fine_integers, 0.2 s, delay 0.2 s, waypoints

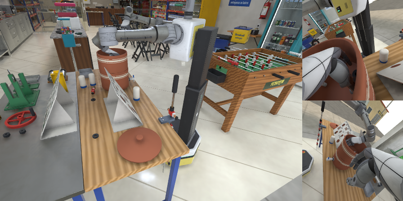R 645 18 1189, 0 0 -100, -27 96 0, 36, tips 14 25 134, 25 77 136, 6 77 136, -11 43 71. L 486 343 1022, -19 12 -97, 54 84 0, 27, tips 15 -21 122, 17 -81 123, 7 -47 80, -11 -43 72. Base. Camera -402 1214 1481, 44 -72 -54, -84 -54 4
64492,1819,118903,-4210,31106,7,3575,1432,2479,13419,2527,7690,13553,644,7658,13554,-1066,4347,7127,48555,34262,102185,-8274,-28010,-954,2700,1478,-2066,12208,1673,-8056,12302,707,-4716,7986,-1070,-4327,7161,0,0,0

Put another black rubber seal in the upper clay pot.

64505,1782,118903,-4211,31107,9,3559,1464,2492,13428,2515,7734,13500,645,7651,13558,-1064,4347,7137,48272,34409,99846,-8285,-28009,-950,2675,1450,-2121,12210,1675,-8062,12298,705,-4715,7994,-1074,-4351,7180,-16,49,-8
